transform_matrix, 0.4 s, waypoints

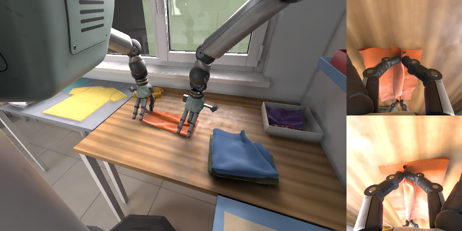R 428 -278 25, 5 8 -100, -90 44 -1, 0, tips 0 -9 145, 23 103 129, 0 9 145, -23 103 129. L 537 -59 27, -6 -14 -99, 90 -44 1, 0, tips 0 4 143, 23 -103 129, 0 -14 145, -23 -103 129. Base. Camera -160 -244 482, 81 8 -58, 6 -100 -5
right matrix: -0.432 -0.900 0.052 0.428 -0.896 0.435 0.085 -0.278 -0.099 -0.010 -0.995 0.025; gripper: 0.000; thumb: 0.000 -0.009 0.145; index: 0.023 0.103 0.129; middle: 0.000 0.009 0.145; ring: -0.023 0.103 0.129
left matrix: 0.436 0.898 -0.060 0.537 0.887 -0.440 -0.140 -0.059 -0.152 0.008 -0.988 0.027; gripper: 0.000; thumb: 0.000 0.004 0.143; index: 0.023 -0.103 0.129; middle: 0.000 -0.014 0.145; ring: -0.023 -0.103 0.129
base: 0.000 0.000 0.000

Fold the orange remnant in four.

right gripper: 0.035; thumb: 0.000 -0.028 0.145; middle: 0.000 0.026 0.147
left gripper: 0.037; thumb: 0.000 0.029 0.145; index: 0.023 -0.102 0.129; middle: 0.000 -0.027 0.147
